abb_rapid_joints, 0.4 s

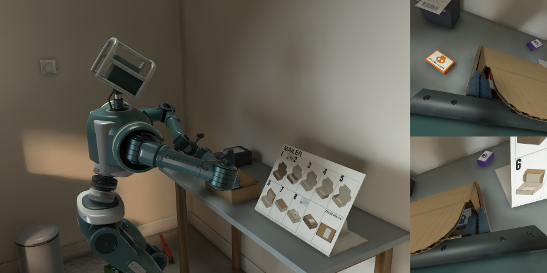R joints 73 42 -94 125 -157 77 88, 482 -103 104, 73 10 -67, 9 -99 -5, 3. L joints 84 32 -106 127 -151 92 113, 456 107 106, 73 10 -68, 18 -98 5, 2. Torso joints 355. Base. Camera -238 -1634 811, 34 90 -29, 93 -36 -3
T_ROB_R: MoveAbsJ [72.7,41.7,-93.7,125.0,-156.8,76.8,88.3], vmax, fine, tool0;
T_ROB_R: g_MoveTo 2.9;
T_ROB_L: MoveAbsJ [84.3,32.3,-106.4,126.8,-151.3,91.8,112.9], vmax, fine, tool0;
T_ROB_L: g_MoveTo 2.4;
Set_torso [355.2];
Set_base [0.0,0.0,0.0];

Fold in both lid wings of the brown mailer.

T_ROB_R: MoveAbsJ [72.7,41.6,-93.6,125.0,-156.8,76.8,88.3], vmax, fine, tool0;
T_ROB_R: g_MoveTo 0.0;
T_ROB_L: MoveAbsJ [84.1,32.7,-106.7,126.7,-151.5,92.1,113.4], vmax, fine, tool0;
T_ROB_L: g_MoveTo 0.0;
Set_base [0.1,0.1,0.0];
